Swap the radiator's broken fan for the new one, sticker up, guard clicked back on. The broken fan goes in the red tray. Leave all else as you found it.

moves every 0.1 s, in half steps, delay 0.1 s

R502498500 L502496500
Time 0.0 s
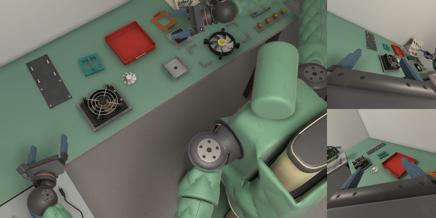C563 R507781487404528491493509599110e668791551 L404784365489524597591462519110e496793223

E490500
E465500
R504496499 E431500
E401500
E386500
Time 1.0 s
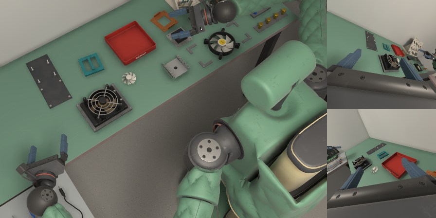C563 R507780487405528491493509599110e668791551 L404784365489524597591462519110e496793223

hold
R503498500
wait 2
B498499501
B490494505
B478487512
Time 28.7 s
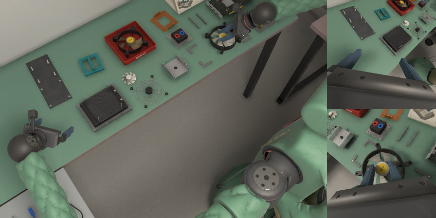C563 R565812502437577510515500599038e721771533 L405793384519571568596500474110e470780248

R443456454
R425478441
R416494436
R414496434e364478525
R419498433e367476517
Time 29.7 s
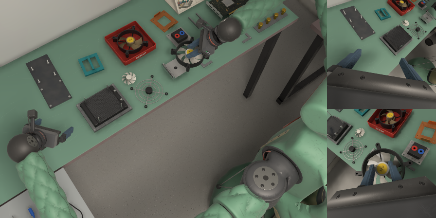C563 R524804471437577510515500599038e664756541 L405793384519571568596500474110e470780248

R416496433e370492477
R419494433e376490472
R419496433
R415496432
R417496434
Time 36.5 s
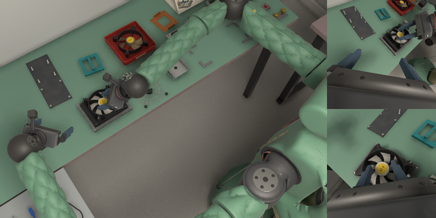C563 R439817421433573511516500599054e571762498 L405793384519571568596500474110e470780248

R503470500
R510456502
R522450507
R544460517
R565478525
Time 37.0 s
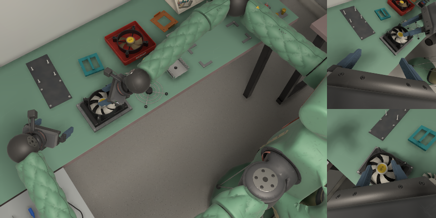C563 R442809423433573511516500599054e573757500 L405793384519571568596500474110e470780248

R585494532
R593496535
R600498537
R599498535
R599502535
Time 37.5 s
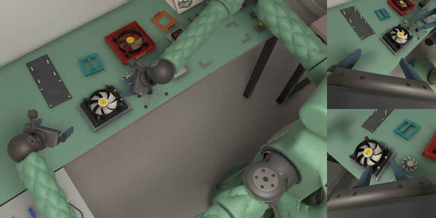C563 R464807431433573511516500599054e588755513 L405793384519571568596500474110e470780248

R593508535
R585524532
R573536528
R551536518
R528526510e512518511
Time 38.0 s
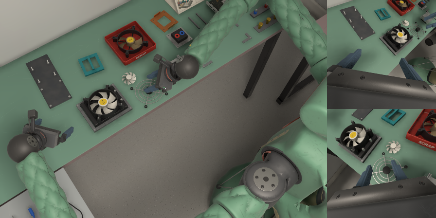C563 R486813439433573511516500599054e606758525 L405793384519571568596500474110e470780248

R513514502e499510501
Re497502500
hold
hold
hold
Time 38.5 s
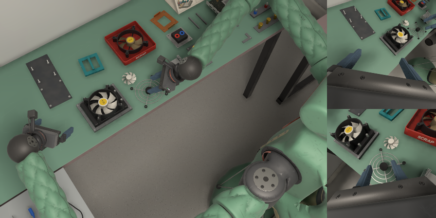C563 R488816440433573511516500599054e609759527 L405793384519571568596500474110e470780248

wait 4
R501498499
hold
hold
hold
R497508503500500500492
R493520504
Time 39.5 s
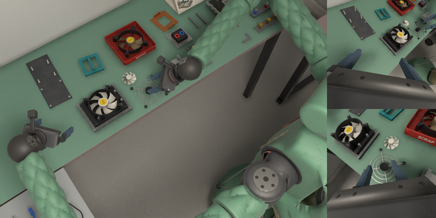C563 R488816440433573511516500599054e609759527 L405793384519571568596500474110e470780248

R487536506
R484542506
R491538502
R499528499
R501512499
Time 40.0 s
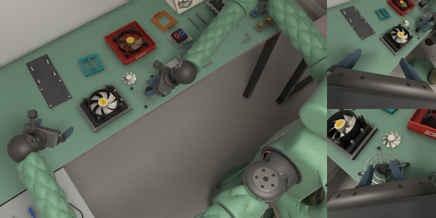C563 R484826441433573511516500599046e606765526 L405793384519571568596500474110e470780248

hold
R503498500
R503498500499500501460
R503498500499500501460
R503496500501500501460
R503496500501500501460
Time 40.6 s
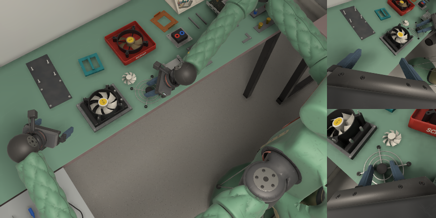C563 R484827441433573511516501599042e606767527 L405793384519571568596500474110e470780248

R503498500500500500490
R503498500500500500490
R503498500500500500490
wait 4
R501482499
R501464499
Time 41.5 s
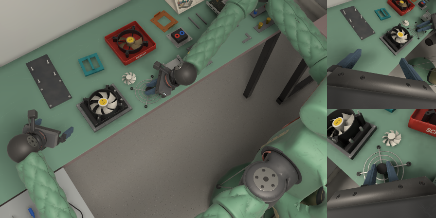C563 R484827441433573511516500599028e606767527 L405793384519571568596500474110e470780248

R501434499
R499412496
R480414483
R455430468
R429462454
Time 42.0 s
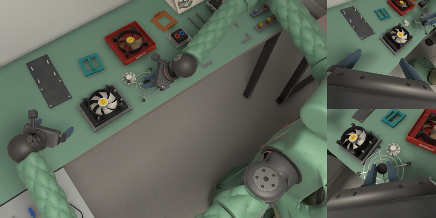C563 R481810439433573511516500599028e606757525 L406793384519571568596500474110e470780248

R411482445
R404496441
R404500444
R410504454
R423504465
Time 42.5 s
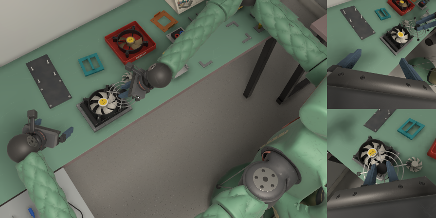C563 R457807425433573511516500599028e585755510 L405793384519571568596500474110e470780248

R447504480
R469502490
R486500496
R496498498499500501500
hold
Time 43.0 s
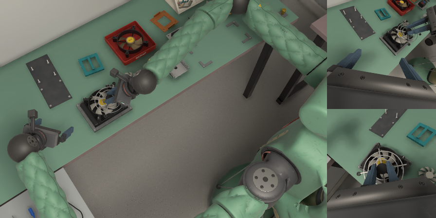C563 R446809421433573511516500599028e575757502 L405793384519571568596500474110e470780248

hold
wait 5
R504494502
hold
hold
hold
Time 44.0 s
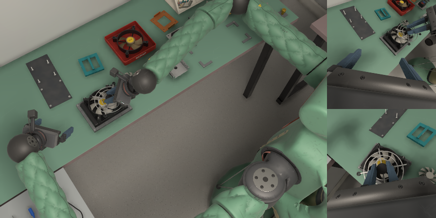C563 R446809421432573511516501599028e575757502 L405793384519571568596500474110e470780248

R490502501
R476504503
R470506503e474514477
R471504504501498501500e480508480
R484504501e485510486
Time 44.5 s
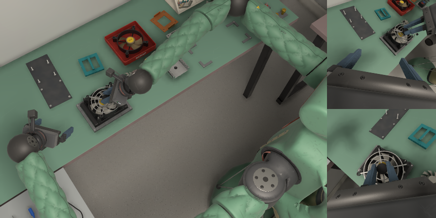C563 R442810421433573511516501599028e573758500 L405793384519571568596500474110e470780248

R496502501
R503508500
R503512500
R503510497
hold
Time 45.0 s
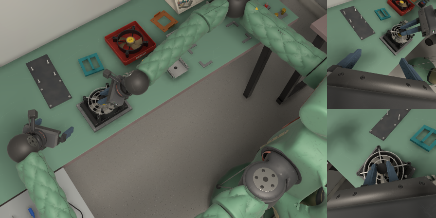C563 R439812422432572511516500599028e572759499 L405793384519571568596500474110e470780248

hold
R503500497
R503494497
R503492497
R501492499
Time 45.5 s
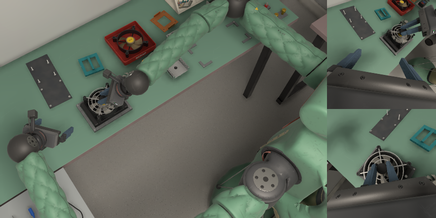C563 R439812422432573510515500599028e572759499 L405793384519571568596500474110e470780248

R501494499
R501498499
R503508500
R503514500
R504510499
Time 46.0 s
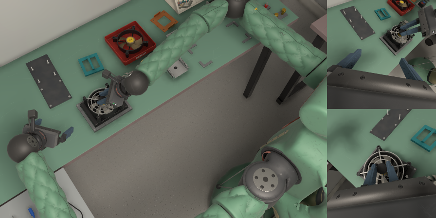C563 R439813421432573511516500599028e571759499 L405793384519571568596500474110e470780248

hold
hold
hold
R500508500
R497518500
R496526501
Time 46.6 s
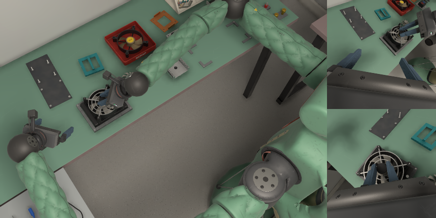C563 R439814421432572510516500599028e571760499 L406793384519571568596500474110e470780248

R496534501
R494536503
R494532500
R497520500
R500508500
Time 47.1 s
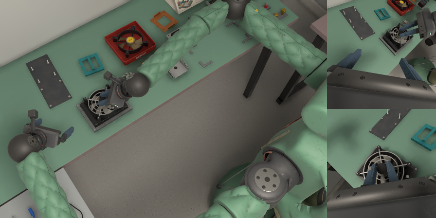C563 R439815421431571511516500599028e571761499 L405793384519571568596500474110e469780248

R501500499
R504492499
R504490499
hold
R504490499
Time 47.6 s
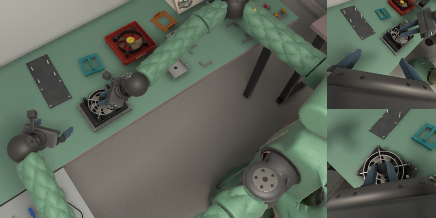C563 R439814421432573510515500599028e571761499 L405793384519571568596500474110e470780248

hold
hold
hold
R503496500
R503500500
R504500499
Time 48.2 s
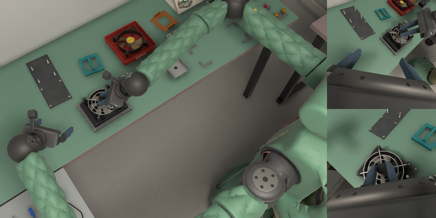C563 R439814421432573510515500599028e571760499 L405793384519571568596500474110e470780248

R504498499500502500514
hold
hold
hold
R503498500
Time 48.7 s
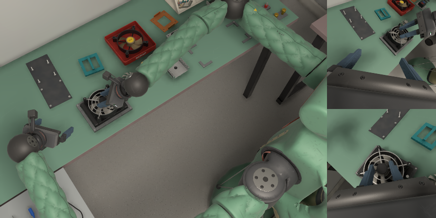C563 R439814421432573511516500599042e571761499 L405793384519571568596500474110e470780248

R503486500
R506470500500500500540
R513446499499500501540
R523426496499500501540
R540414494500500500528
R557414489
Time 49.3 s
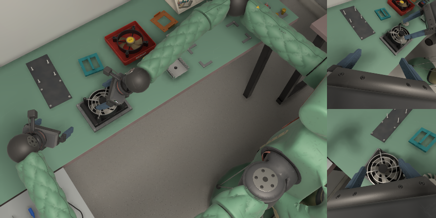C563 R441805421432572511516501599102e573756499 L405793384519571568596500474110e470780248

R564418491e525454510
R561430491e525460510
R544448493e515474505
R529466496
R514484498
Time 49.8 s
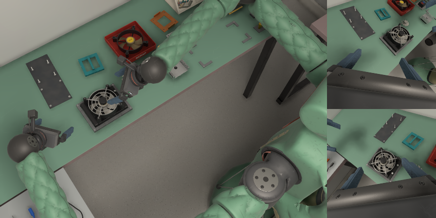C563 R455786419432573511516501599110e582743503 L405793384519571568596500474110e470780248

hold
hold
hold
R504496499
hold
hold
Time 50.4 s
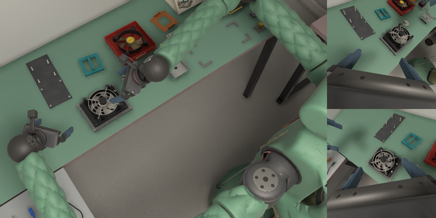C563 R456785418432573511516501599110e582742504 L405793384519571568596500474110e470780248

hold
hold
hold
hold
hold
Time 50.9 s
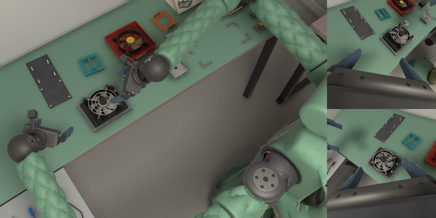C563 R456785418432573511516501599110e582742504 L405793384519571568596500474110e470780248

hold
hold
hold
hold
hold
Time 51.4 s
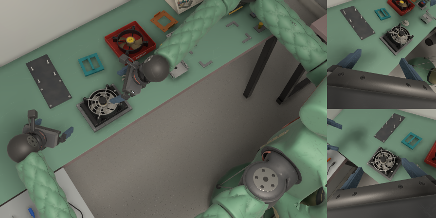C563 R456785418432573511516501599110e582742504 L405793384519571568596500474110e470780248

done
